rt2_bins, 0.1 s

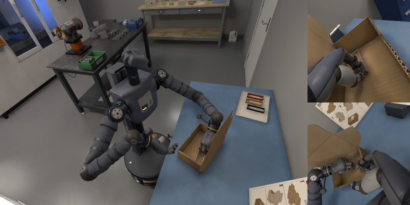R 445 -156 1040, 14 92 -36, 79 -32 -52, 34, tips 15 23 125, 21 71 126, 4 71 125, -12 72 122, -28 73 109. L 554 1 839, 2 -21 -98, -8 98 -21, 2, tips 16 -38 124, 24 -56 125, 7 -55 126, -10 -43 56, -22 -42 51. Base. Camera 748 -549 1783, -52 52 -67, 77 62 -12

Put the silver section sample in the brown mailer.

0 128 128 128 128 128 128 166 128 128 128 128 128 128 128 128 128 128 128 128 128 128 128 128 128 128 128 128 128 197 128 136 128 128 120 128 127 119 127 128 130 131 128 130 130 128 128 128
